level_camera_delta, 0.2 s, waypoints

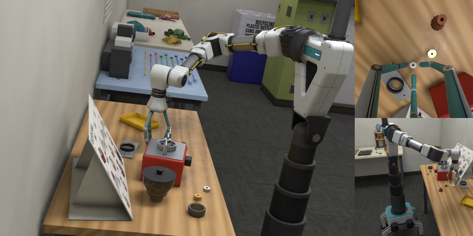R -1 728 1728, 1 100 0, 42 0 -91, 36, tips 0 -25 199, 21 12 200, -21 12 200. Base. Camera 772, 5 33 94, 99 -14 0

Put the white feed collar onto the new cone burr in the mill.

R498521502499501500501t500500500i500500500m500500500 B500500500
